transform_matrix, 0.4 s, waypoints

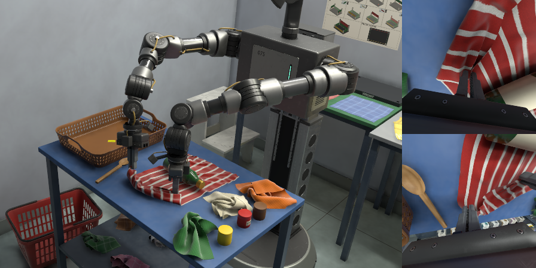R 691 -180 62, 20 24 -95, -28 94 18, 2. L 636 -10 16, 0 0 -100, -75 -67 0, 7. Base. Camera 1591 918 947, -67 -58 -47, -68 73 7
right matrix: -0.938 -0.282 0.204 0.691 -0.232 0.943 0.239 -0.180 -0.259 0.177 -0.949 0.062; gripper: 0.002
left matrix: 0.666 -0.746 0.004 0.636 -0.746 -0.666 0.002 -0.010 0.001 -0.004 -1.000 0.016; gripper: 0.007
base: 0.000 0.000 0.000

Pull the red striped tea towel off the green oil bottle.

right matrix: -0.940 -0.282 0.193 0.693 -0.234 0.943 0.239 -0.181 -0.250 0.179 -0.952 0.064; gripper: 0.000
left matrix: 0.660 -0.751 -0.004 0.640 -0.751 -0.660 -0.001 -0.006 -0.002 0.004 -1.000 0.038; gripper: 0.000
